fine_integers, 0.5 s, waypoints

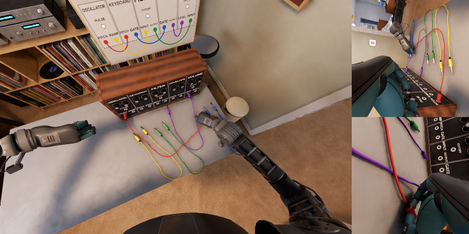R 464 -193 861, 56 -25 -79, 41 91 0, 2, tips 18 34 106, 19 58 108, 6 43 68, -10 40 60. L 382 329 1078, 65 -10 -75, 14 99 -1, 14, tips 17 -27 107, 17 -67 108, 6 -43 75, -10 -40 66. Base. Head -5 68. Camera 217 -5 1516, 37 -3 -93, -8 -100 0
46396,-19342,86132,5233,24412,-1732,203,1766,3367,10617,1918,5805,10776,648,4335,6823,-977,4013,6015,38192,32856,107821,1664,24141,-713,1362,1719,-2672,10665,1748,-6738,10765,633,-4329,7459,-1019,-4007,6635,0,0,0,-821,11882

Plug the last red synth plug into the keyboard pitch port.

43330,-17681,91125,4101,24656,-1442,0,1810,4055,10302,1971,5083,10463,651,4389,6322,-977,4114,5668,38128,32873,107806,1664,24147,-712,1392,1732,-2632,10673,1774,-6706,10833,559,-4335,7398,-1019,-4007,6644,4,-1,-1,-819,11881
